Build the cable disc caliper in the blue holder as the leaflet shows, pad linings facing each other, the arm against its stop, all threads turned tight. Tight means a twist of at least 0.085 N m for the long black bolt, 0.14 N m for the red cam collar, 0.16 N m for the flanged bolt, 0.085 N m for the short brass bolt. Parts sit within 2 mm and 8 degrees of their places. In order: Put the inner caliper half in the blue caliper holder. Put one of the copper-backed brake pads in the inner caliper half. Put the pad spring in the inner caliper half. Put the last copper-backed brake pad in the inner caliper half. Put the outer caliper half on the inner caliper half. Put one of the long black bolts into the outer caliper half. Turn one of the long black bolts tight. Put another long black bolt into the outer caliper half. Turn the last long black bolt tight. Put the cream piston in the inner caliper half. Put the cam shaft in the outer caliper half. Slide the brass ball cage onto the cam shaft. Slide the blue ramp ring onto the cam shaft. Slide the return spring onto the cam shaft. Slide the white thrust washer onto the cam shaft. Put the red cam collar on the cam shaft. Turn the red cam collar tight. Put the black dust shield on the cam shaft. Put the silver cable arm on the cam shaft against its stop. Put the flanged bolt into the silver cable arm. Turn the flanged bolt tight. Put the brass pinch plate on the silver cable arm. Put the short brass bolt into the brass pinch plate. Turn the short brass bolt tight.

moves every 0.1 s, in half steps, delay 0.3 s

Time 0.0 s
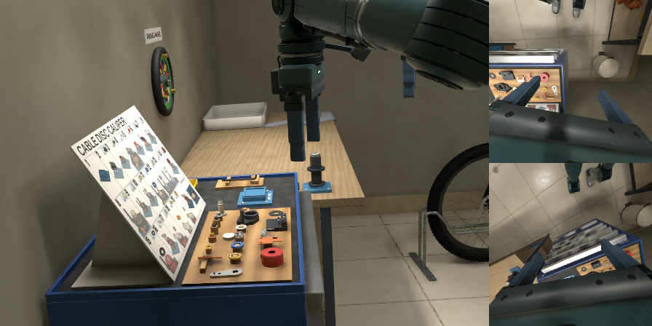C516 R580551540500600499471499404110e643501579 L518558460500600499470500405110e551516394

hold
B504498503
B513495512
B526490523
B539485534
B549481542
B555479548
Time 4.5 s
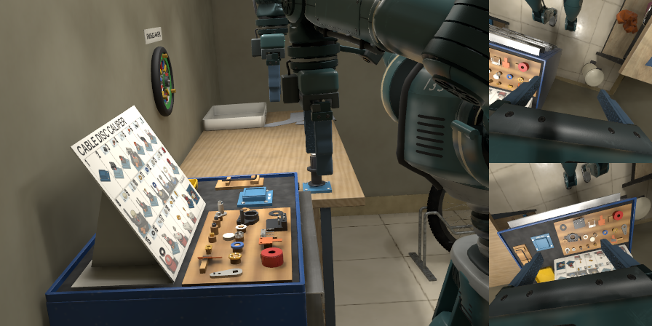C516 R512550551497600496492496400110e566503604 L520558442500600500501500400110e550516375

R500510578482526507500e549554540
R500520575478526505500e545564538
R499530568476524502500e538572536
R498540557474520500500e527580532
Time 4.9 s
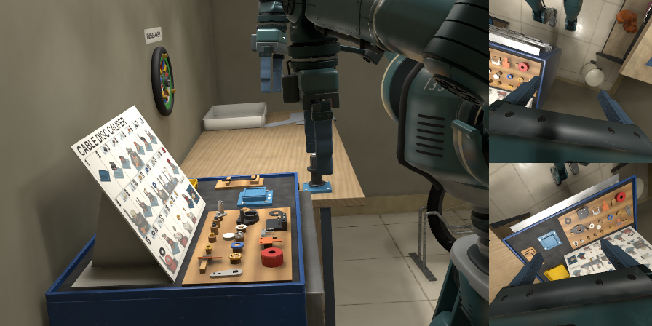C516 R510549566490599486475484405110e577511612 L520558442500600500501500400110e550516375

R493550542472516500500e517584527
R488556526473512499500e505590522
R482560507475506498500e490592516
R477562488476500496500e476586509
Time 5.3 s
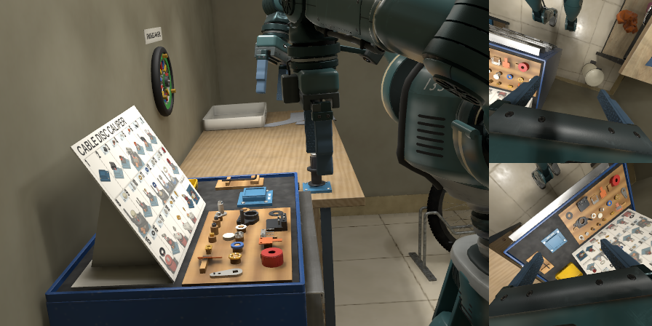C516 R510555580484594470460467415110e585527620 L520558442500600500501500400110e550516375

R473560471476496496500e464580501 Le502498499
R470558455478492495500e452576496
R466546440483486496500e441566489
R465542430486482496500e433556483
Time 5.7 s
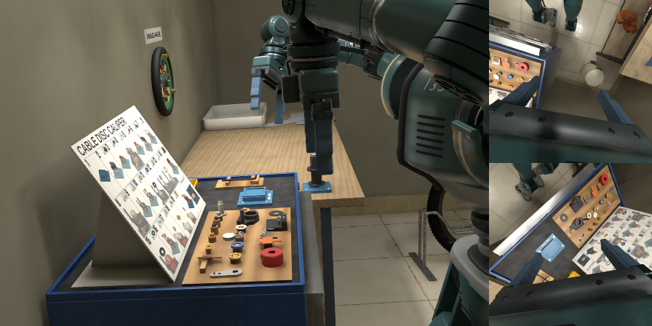C516 R506567581484587453456451425110e583546624 L520558442500600500501500400110e550516375

R467534426490482498500e437542480
R472528422494480499500e433532475
R474520425499480498500e434522474
R478514430500482500500e440510475
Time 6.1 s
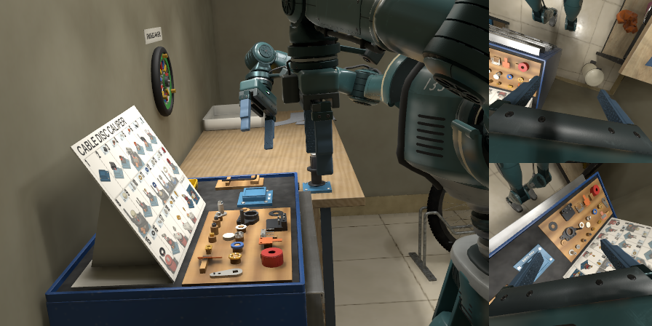C516 R499578569492580440461442428110e571561621 L520558442500600500501500400110e550516375

R483510436501484502500e450504477
R488508445503486500500e455500477
R491506455503488500500e463498481
R492504465504490502500e472498485
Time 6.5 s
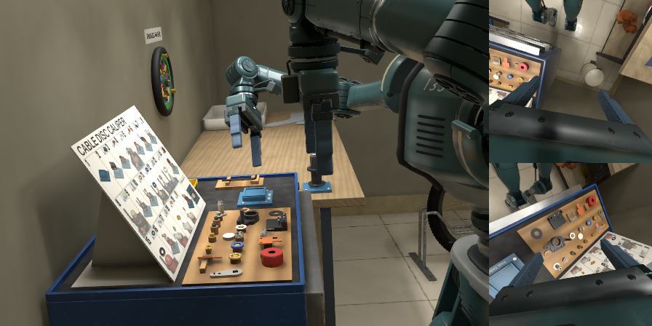C516 R493582553502579438471441424110e557566616 L520558442500600500501500400110e550516375

R494502477504492502500e480500488
R497500487e489500493
Re496496498
R502500499
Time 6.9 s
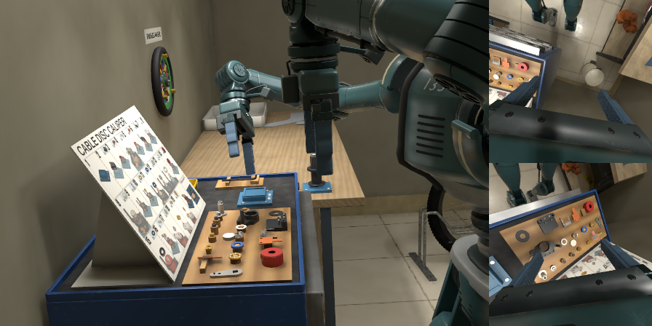C516 R491584543507580441479443420110e549566612 L520558442500600500501500400110e550516375

hold
hold
hold
R498502494500498500500
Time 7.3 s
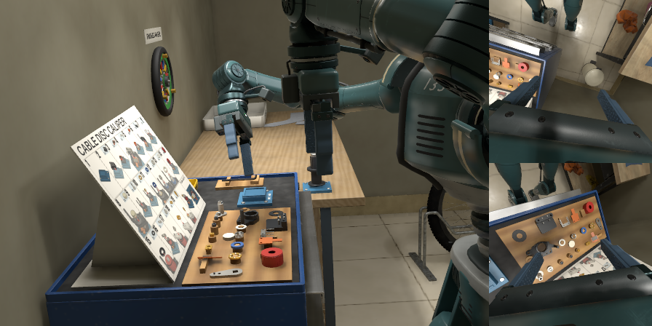C516 R491584541508581442481444419110e547565611 L520558442500600500501500400110e550516375

R496504480506492501500
R494508461513484503500e459494472
R490510444519478505500e443486459
R486510431526474507500e430480444
R487508425535472510500e421466430
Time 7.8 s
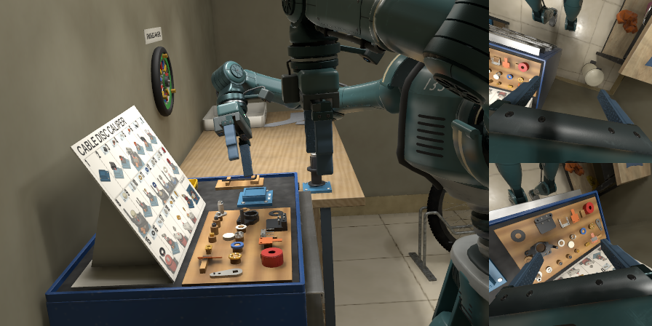C516 R491584539509582443483445418110e545565609 L520558442500600500501500400110e550516375

R488502426541470515500e426452426
R488496435541472518500e433450420
R485492445539476519500e446446425
R488492458534480519500e460452437
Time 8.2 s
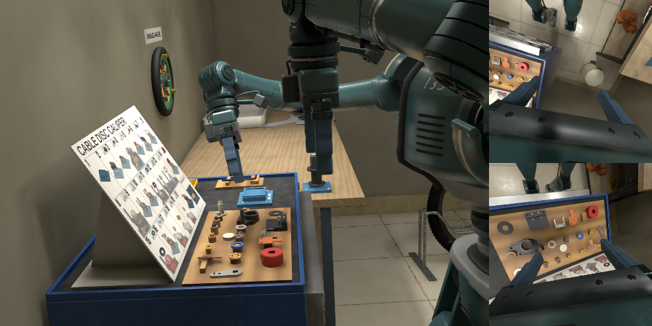C516 R488586526513592462501462408110e531561598 L520558442500600500501500400110e550516375

R491492474528486515500e475464451
R494492484516492510500e487474472
hold
hold
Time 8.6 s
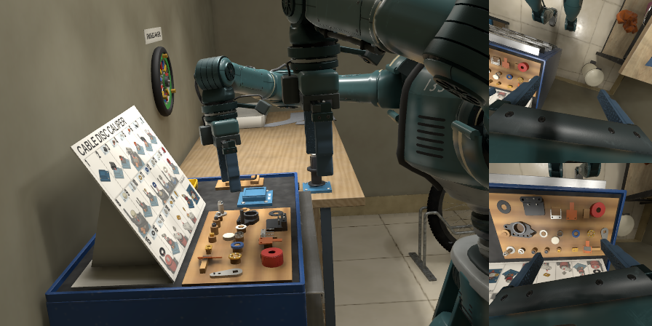C516 R486585514504600493522492403110e519550582 L520559442501600500501500400110e550516375

hold
R500500500
R500500500500498500460
R505498506500480500460
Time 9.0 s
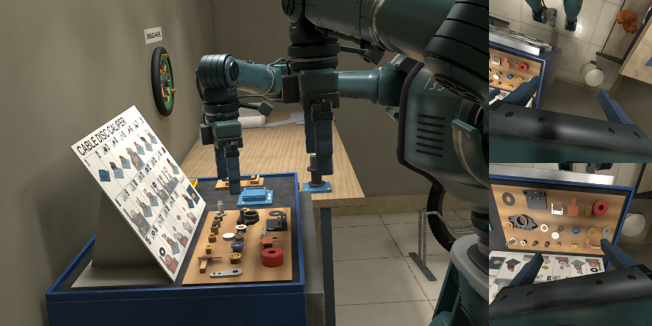C516 R485584512500600500526500403110e517547579 L520558442500600500501500400110e550516375

R513496513500458500460
R519494520500432500500e515482527
R525494526500412500500e517478530
R530492530500402500460e518490532
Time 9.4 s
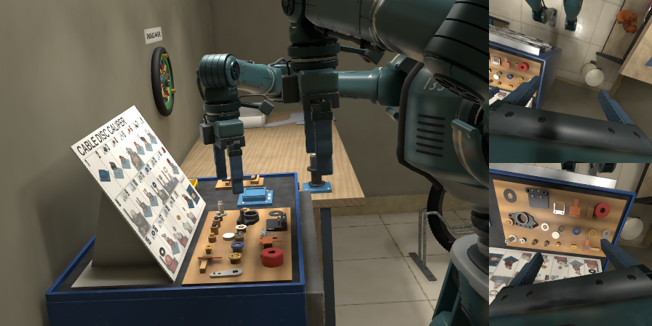C516 R486584513500600500535500406110e518547579 L520558442500600500501500400110e550516375

R531492531500394500466
R530490533500392500500
R531492531500390500500
R531496531500390500500e524492532
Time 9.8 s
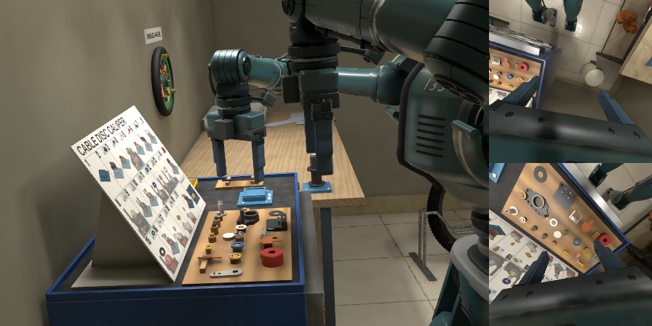C516 R491583518500600500585500447081e521544585 L520558442500600500501500400110e550516375

R531500531500392500500e529486538
R531500531500392500500e528492534
R531502531500392500500
R530502533502392499500
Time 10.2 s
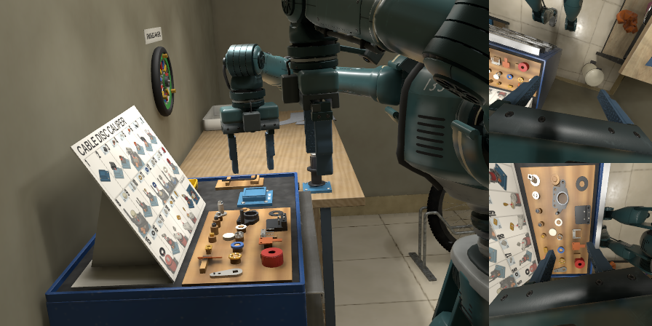C516 R498582525499600500597501525060e526545593 L520558442500600500501500400110e550516375

R528502531502394499500
R526502528500406500500
R522506523500422500500
R514518514500450500500
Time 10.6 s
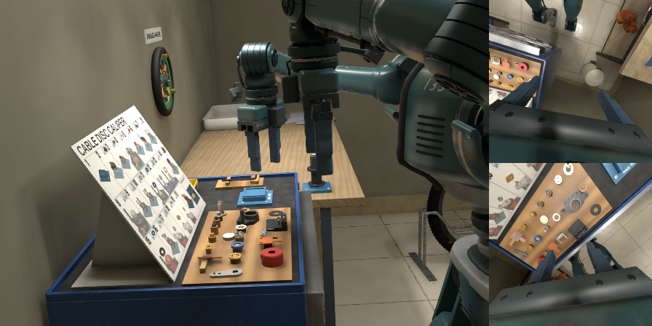C516 R504582532499600500549500587060e532545600 L520558442500600500501500400110e550516375

R506532508500474500500
R503538503500490500500
R501540502
R500542500e503510500
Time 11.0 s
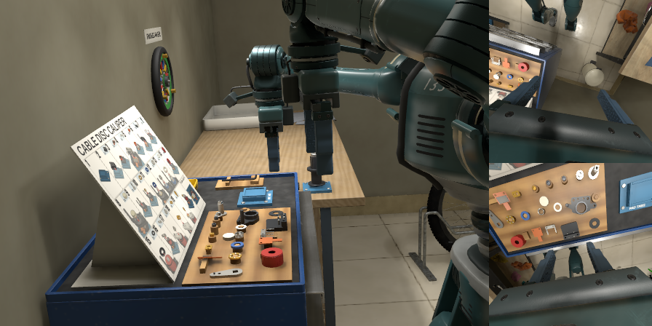C516 R508585536499600500503500600060e536548604 L520558442500600500501500400110e550516375

R500542500
R500540500500500500500
R500542500
R500542500
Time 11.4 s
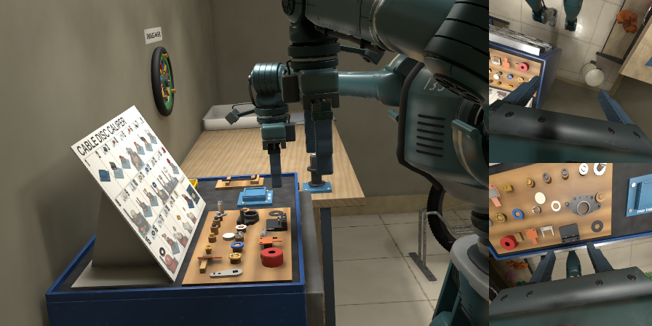C516 R508593537499600500500500600060e538552606 L520558442500600500501500400110e550516375

R501542502
R501540502
R500536500
R500522500
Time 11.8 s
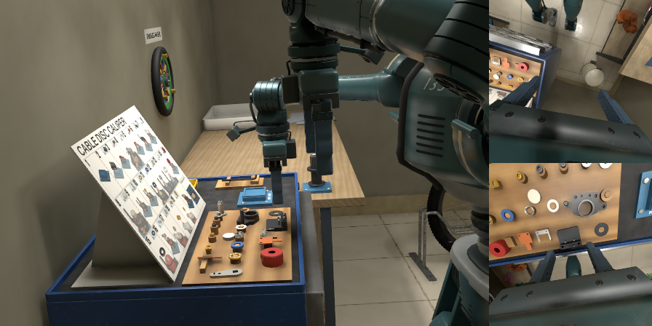C516 R508603537500600500500500600060e539555606 L520558442500600500501500400110e550516375

hold
hold
hold
hold
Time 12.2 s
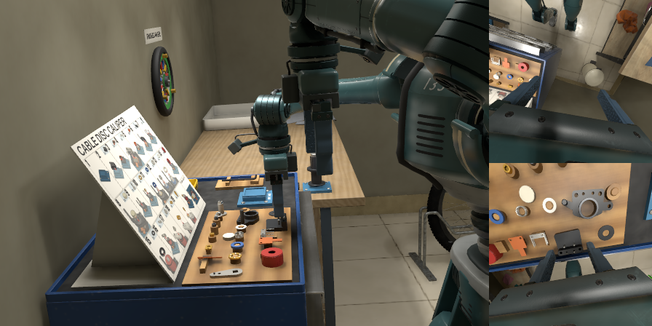C516 R508609537500600499500501600060e539558606 L520558442500600500501500400110e550516375

R499500496
R498504494
R499512496
R500522500
R500524500
R500522500
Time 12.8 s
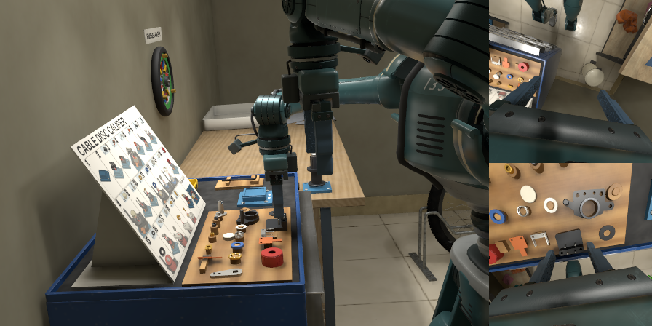C516 R508609536499600499500501600060e539558606 L520558442500600500501500400110e550516375

R500520500
R501520502
R500512500
hold
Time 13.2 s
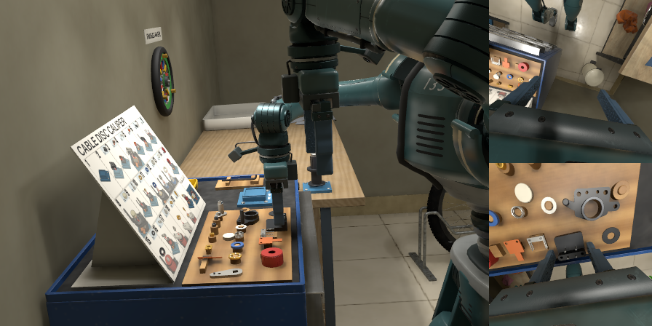C516 R508613536500600499500501600060e539560606 L520558442500600500501500400110e550516375

hold
R500500500502500499460
R500500500502500499460
R500500500500500500460
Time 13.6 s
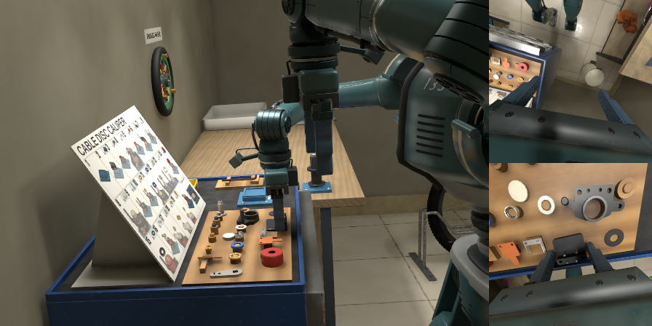C516 R508616536500600499500501600060e539561606 L520558442500600500501500400110e550516375

R500500500500500500490
R500500500500500500490
R500500500500500500490
hold
hold
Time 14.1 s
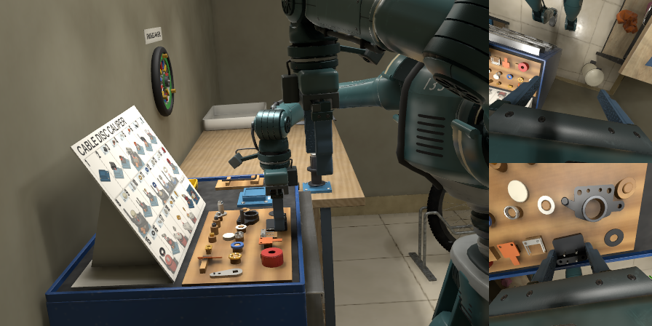C516 R508616536500600500500500600054e539561605 L520558442500600500501500400110e550516375

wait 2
R500474500
R500448500500502500500
R498434507500514500500e498468501
R496436517500530500500e505468506
R490460535500560500500e520480517
R485488554500590500500e532492523
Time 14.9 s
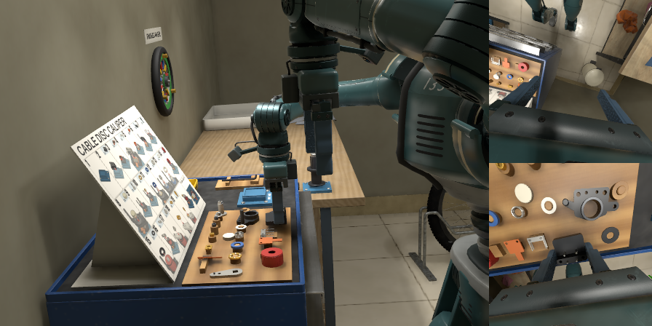C516 R508611536500600500501500600053e539559606 L520558442500600500501500400110e550516375

R482502562500604500500e540494529
R483504564501606502500
R483504564503608500500
R483504564500608500500
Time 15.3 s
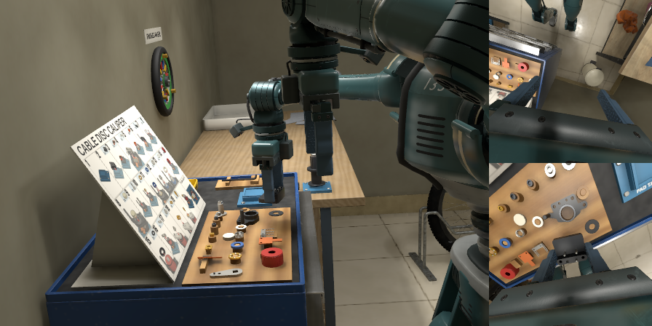C516 R506602543500600500542500591053e543555609 L520558442501600500501500400110e550516375

R483504564500608500500
R483502564502608499500
R483502564502608496500
R484504562501608494500
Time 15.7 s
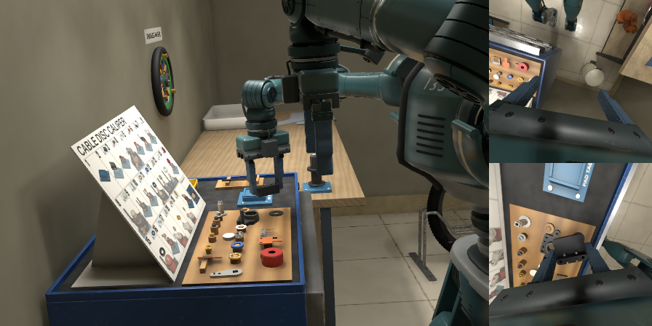C516 R502603556500600500594500533053e551554615 L520558442500600500501500400110e550516375

R483504564501610494500e523490512
R483502564501608494500e520494509
R484500562499608496500e515500506
R485504560501602494500e516498507
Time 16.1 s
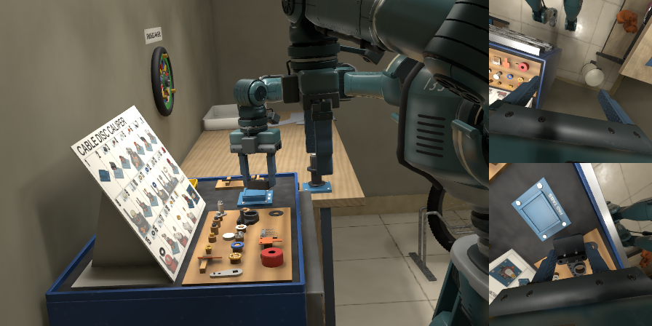C516 R498604570502600499589497455053e557555617 L520558442500600500501500400110e550516375

R485506551502588496500
R488508539500568497500
R492518522499542498500
R498526510500520500500
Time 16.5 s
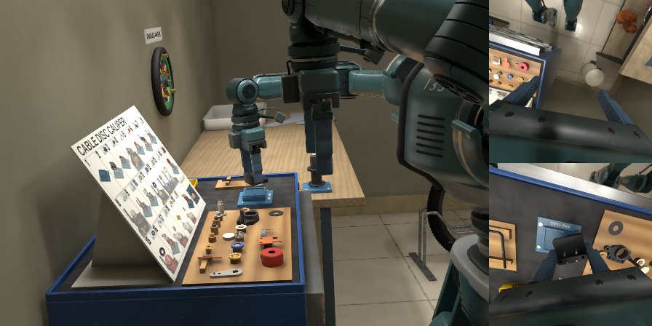C516 R495604583505600495530494405053e560554619 L520558442500600500501500400110e550516375

R500520503
hold
hold
R500500500
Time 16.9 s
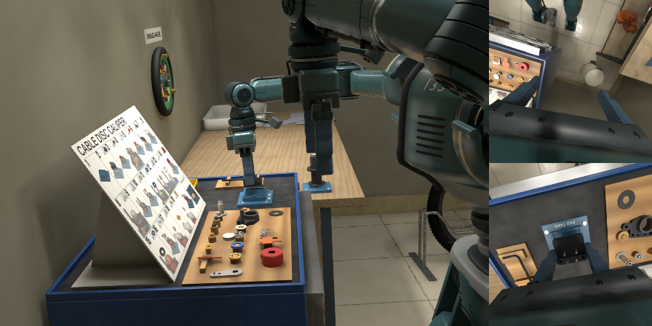C516 R493608589505600493496493400053e561554619 L520558442500600500501500400110e550516375

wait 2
R504506499
R506512498499500498500
R504510499
R502504499
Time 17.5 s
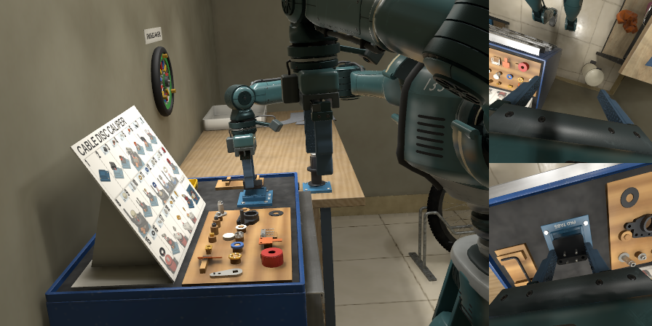C516 R493609589504600493496494400053e562554619 L520558442500600500501500400110e550516375

R502504499
R500508500
R498506501
R497502503
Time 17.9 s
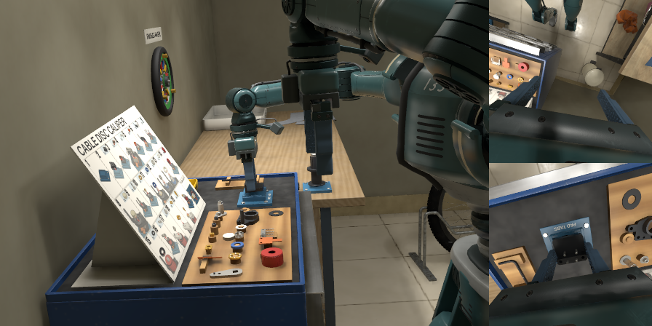C516 R493611589505600493496493400053e562555619 L520558442500600500501500400110e550516375

R498500501504500505500
R500502500508500506500
R500502500509500508500
R500502500508500506500
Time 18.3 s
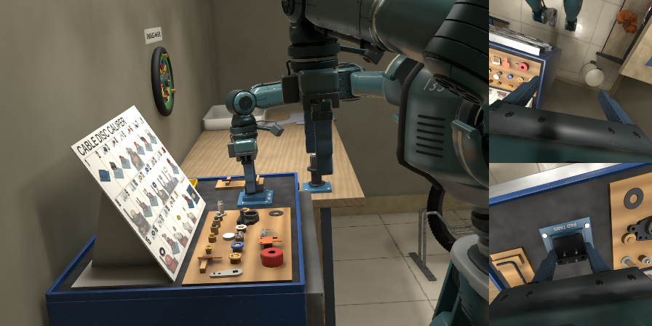C516 R493612589505600493496493400053e562555619 L520558442500600500501500400110e550516375

R502504499
R502504499501500502500
hold
hold
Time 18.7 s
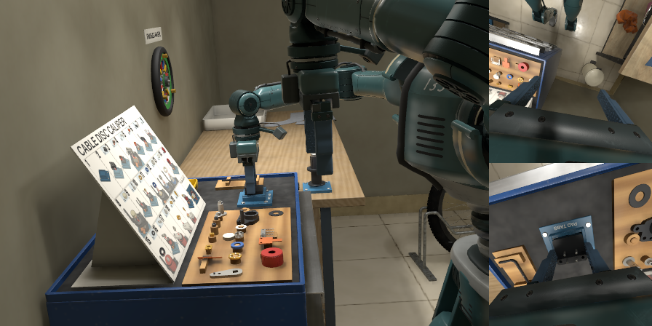C516 R493613589500600499496499400053e563555620 L520558442500600500501500400110e550516375

hold
R500500500
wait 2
R500500500500500500510
R500500500500500500506
hold
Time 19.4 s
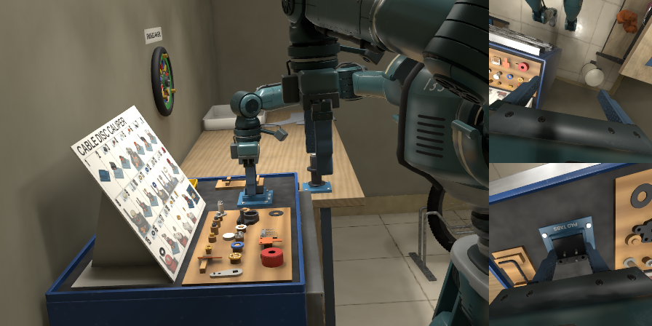C516 R493613589499600499496499400053e563555620 L520558442500600500501500400110e550516375

hold
hold
hold
R502478499
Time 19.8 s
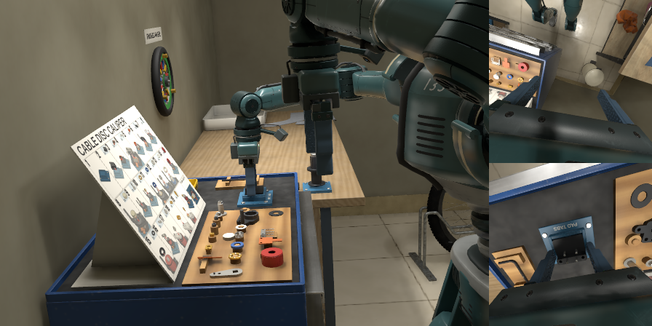C516 R493613589499600499496499400059e563555620 L520558442500600500501500400110e550516375

R499456493499502498500
R493454464495516497500
R484466428491532492500
R478482396486546486500
R473494377482556484490e425504463
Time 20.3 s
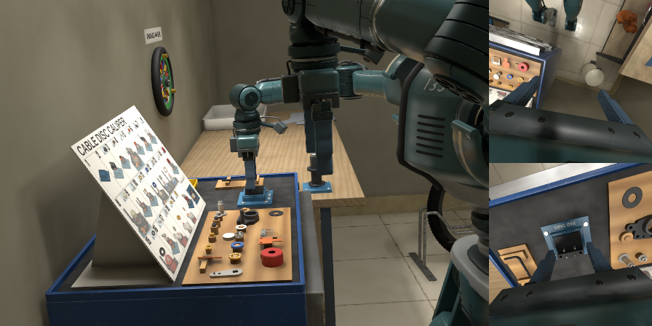C516 R493607588500600498494498400059e563554620 L520558442500600500501500400110e550516375

R474500368482560484500
R472500370482560484500
R472500367482560484500
R472500370482560484500
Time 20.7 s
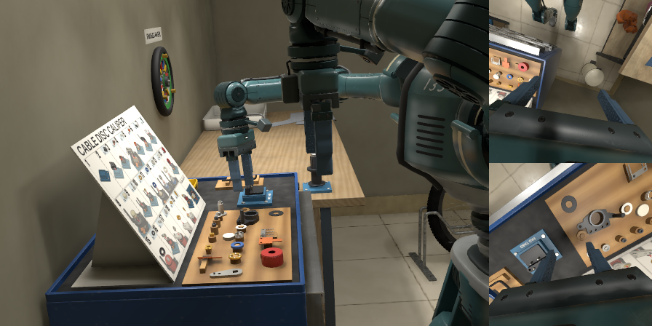C516 R489604565507599486459490409054e551555614 L520558442500600500501500400110e550516375

R469500369480560485500e450512453
R468500368480560485500e449508448
R469500369480560485500
R469500375483558486500
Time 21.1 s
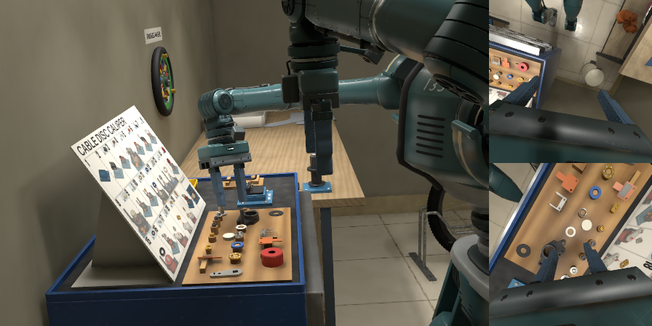C516 R483604536510595470423488437049e537558604 L520558442500600500501500400110e550516375

R470498389484552487500
R476502408485544489500
R484514440489530493500
R490526469496516498500
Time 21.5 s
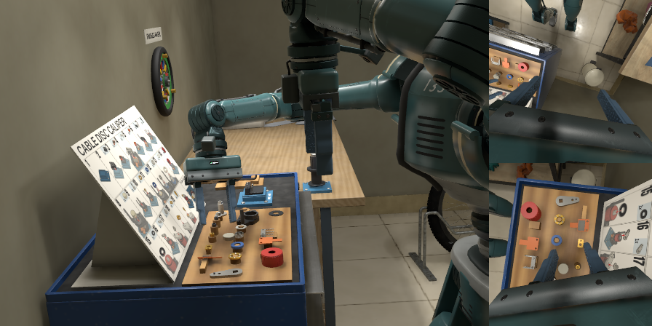C516 R477604509504589454403492476049e526561592 L520558442500600500501500400110e550516375

R497534490498506501500
R500534497
R501522502
hold
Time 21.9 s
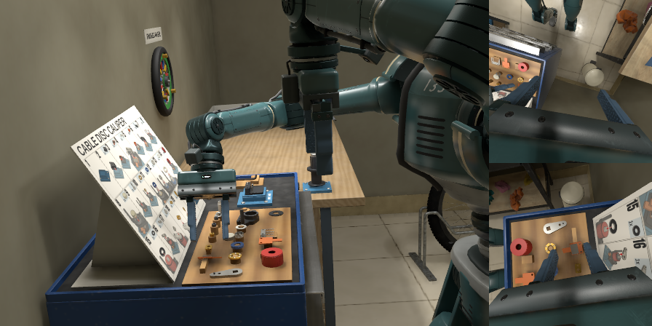C516 R474607497499586449400496495049e522564585 L520558442500600500501500400110e550516375

hold
R500500500
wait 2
R497500497503502500500
R496502495506504501500
R497506497
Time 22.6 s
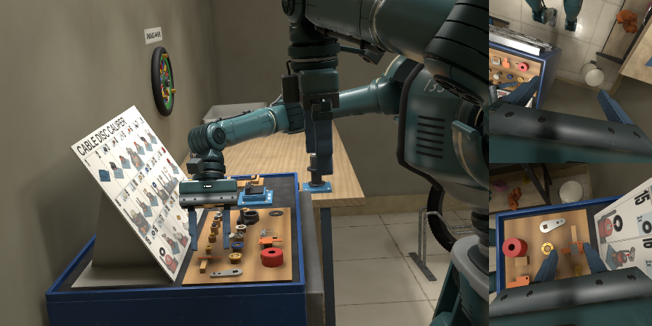C516 R474611497499586449400496495049e522566585 L520558442500600500501500400110e550516375

R500510500
R500512500
R500512500
R500512500
